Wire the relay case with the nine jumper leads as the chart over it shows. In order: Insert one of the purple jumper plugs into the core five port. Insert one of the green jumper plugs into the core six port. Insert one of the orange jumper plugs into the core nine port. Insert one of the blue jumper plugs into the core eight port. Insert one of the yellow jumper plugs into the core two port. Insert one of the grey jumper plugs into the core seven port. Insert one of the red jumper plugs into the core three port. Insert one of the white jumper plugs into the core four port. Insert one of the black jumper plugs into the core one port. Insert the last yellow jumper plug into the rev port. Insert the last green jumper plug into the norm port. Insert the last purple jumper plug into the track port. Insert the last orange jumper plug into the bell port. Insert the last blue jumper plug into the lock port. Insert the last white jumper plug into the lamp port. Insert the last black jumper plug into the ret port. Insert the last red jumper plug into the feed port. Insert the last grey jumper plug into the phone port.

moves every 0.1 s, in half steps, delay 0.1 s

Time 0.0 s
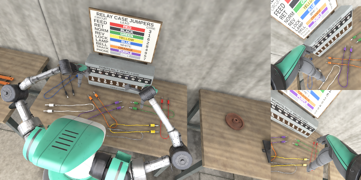C553 R539707386500600500531500595096t515488623i521606624m504606625r487607622l472604602e578701305 L447713419500600499468500405096t515512623i521394624m504394625r487393622l472396602e365704380

hold
R500492498 L500492498e506504507
R499476496e499500515 L499476496e512508516
R499458496502500500500e498496527 L499460496502500500500e522506521
R499450496e496486528 L500448498e526496521
R500444498e494470518 L498444499e524484515
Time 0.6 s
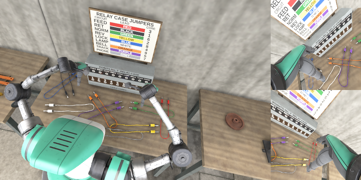C553 R538701386500600501531499595096t515488623i521606624m504606625r487607622l472604602e578701308 L447707419501600500468501405096t515512623i521394624m504394625r487393622l472396602e368705382

R500450500e491466514 L498448499e523480511
R500458502e494468510 L500458500e521482509
R501466504e496472507 L503468503498500500500e520486507
R501478504498500500500e497478505 L501478506e518496508
R501494504e499494506 L501492504498500500500e517510510
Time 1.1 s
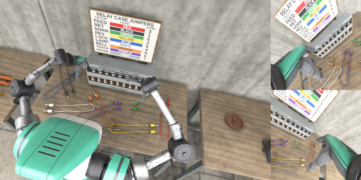C553 R538689386500600501531499595096t515488623i521606624m504606625r487607622l472604602e576693311 L447695419501600500468500405096t515512623i521394624m504394625r487393622l472396602e373701385

Le512516507
hold
hold
hold
L500498498
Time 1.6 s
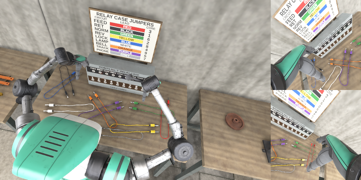C553 R539689386500600500531500595096t515488623i521606624m504606625r487607622l472604602e576693312 L448695420501600499468500405096t515512623i521394624m504394625r487393622l472396602e376702386

L500502500
L501506504497498497500
L501512506496498493500
L500518510493498489500e496530501
L501524512492496485500e503540503
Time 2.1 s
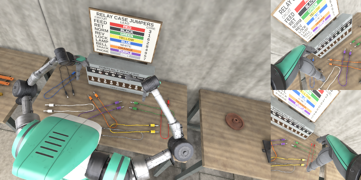C553 R539689386500600500531500595096t515488623i521606624m504606625r487607622l472604602e576692312 L448697420504600497469499405096t515512623i521394624m504394625r487393622l472396602e375703386

L500532516489494482500e498546500
L498538519487492481500e495550497
L495544522484490477500e492556494
L491548523484486475500e491564490
L484554527483484473500e490568484
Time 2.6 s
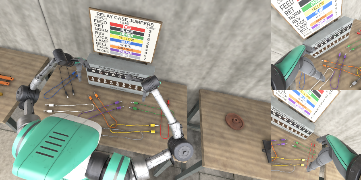C553 R539689386500600500531500595096t515488623i521606624m504606625r487607622l472604602e576693312 L448708425524596486476492403096t515512623i521394624m504394625r487393622l472396602e374719385

L478558528481480474500e487570479
L472564527479478474500e483570471
L463570527480474476500e481572465
L456570529482472476500e479570458
L447574527482470478500e476566452
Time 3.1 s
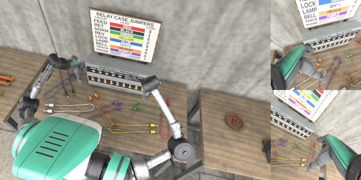C553 R539689386500600500531500595096t515488623i521606624m504606625r487607622l472604602e576693312 L442722431547586478491480402096t515512623i521394624m504394625r487393622l472396602e371734380

L440576523481468480500e475560448
L435578520481466482500e474556445
L430574517484466483500e474548443
L427572512485466487500e471540441
L426568508486466491500
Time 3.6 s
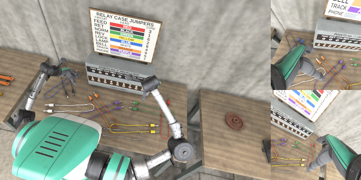C553 R539689386500600500531500595096t515488623i521606624m504606625r487607622l472604602e576693312 L426741437567572482513465407096t515512623i521394624m504394625r487393622l472396602e364749366

L427564503488468495500
L428556499489472497500
L433548496491474496500e478514452
L439542496493478498500e479510458
L450534496494482499500e483506463
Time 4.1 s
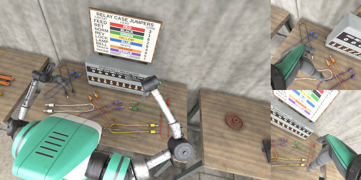C553 R539689386500600500531500595096t515488623i521606624m504606625r487607622l472604602e576693312 L408755438574567494534454418096t515512623i521394624m504394625r487393622l472396602e358756352

L459526493494484501500e487504472
L470516495496488501500e491500480
L481512496498494500500e493502487
Le497500495
hold
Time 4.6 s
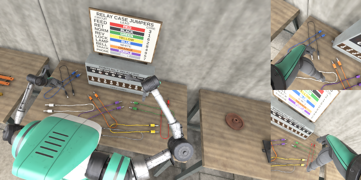C553 R539689386500600500531500595096t515488623i521606624m504606625r487607622l472604602e576692312 L400761437574567499543452423096t515512623i521394624m504394625r487393622l472396602e355757345

hold
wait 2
Lm500503500
Li498500500m500520498r500513502l500503502
Li496500500m500547483r500546492l502524507
Li495500500m502556459r502561468l506556494
